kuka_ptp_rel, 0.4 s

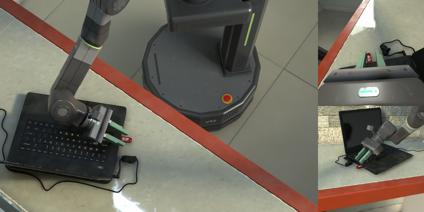R joints -40 70 59 -134 -83 -135, 382 535 48, -71 33 -62, 42 91 0, 27. Torso joints 441. Camera 323 1087 1543, -4 -39 -92, -99 14 -2

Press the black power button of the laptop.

PTP_REL {A1 0.36, A2 -2.24, A3 5.44, A4 9.70, A5 11.03, A6 4.67}
GRIP(1.4)
